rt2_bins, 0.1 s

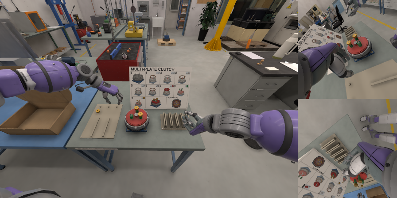R 410 -91 1021, 75 57 -32, -36 -6 -93, 14, tips 14 23 124, 24 50 125, 7 52 125, -10 43 56. L 437 322 1000, -1 1 -100, -33 94 1, 38, tips 15 -20 124, 24 -73 126, 6 -73 125, -10 -40 66. Base. Head 14 45. Camera 83 19 1437, 69 17 -70, 24 -97 0

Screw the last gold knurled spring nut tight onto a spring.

0 128 128 128 128 128 128 219 128 128 128 128 128 128 128 128 128 128 128 128 128 140 124 128 128 163 154 128 128 128 128 128 128 128 128 128 128 128 128 128 128 128 128 128
